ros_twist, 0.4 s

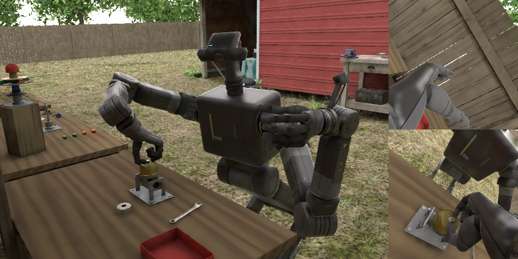R 443 -38 968, 1 -1 -100, -99 13 -1, 8, tips 18 31 106, 18 63 108, 7 44 70, -10 41 62, -22 40 56. L 450 397 1195, 65 -75 16, -76 -65 1, 96, tips 15 12 123, 21 -106 124, 4 -106 125, -13 -107 122, -28 -104 102. Base. Camera 1068 800 1378, -68 -68 -28, -70 71 -4

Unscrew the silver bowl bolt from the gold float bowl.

right_twist: {linear: {x: 0.006, y: -0.003, z: 0.001}, angular: {x: 0.00, y: 0.00, z: -2.01}}
right_gripper: {position: 0.008}
right_thumb: {thumb_x: 0.000, thumb_y: 0.000, thumb_z: 0.000}
right_index: {index_x: 0.000, index_y: 0.000, index_z: 0.000}
right_middle: {middle_x: 0.000, middle_y: 0.000, middle_z: 0.004}
right_ring: {ring_x: 0.000, ring_y: 0.000, ring_z: 0.006}
right_little: {little_x: 0.000, little_y: 0.000, little_z: 0.006}
left_twist: {linear: {x: 0.000, y: -0.001, z: 0.000}, angular: {x: 0.00, y: 0.00, z: 0.00}}
left_gripper: {position: 0.096}
left_thumb: {thumb_x: 0.000, thumb_y: 0.000, thumb_z: 0.000}
left_index: {index_x: 0.000, index_y: 0.000, index_z: 0.000}
left_middle: {middle_x: 0.000, middle_y: 0.000, middle_z: 0.000}
left_ring: {ring_x: 0.000, ring_y: 0.000, ring_z: 0.000}
left_little: {little_x: 0.000, little_y: 0.000, little_z: 0.000}
cmd_vel: {linear: {x: 0.000, y: 0.000}, angular: {z: 0.000}}
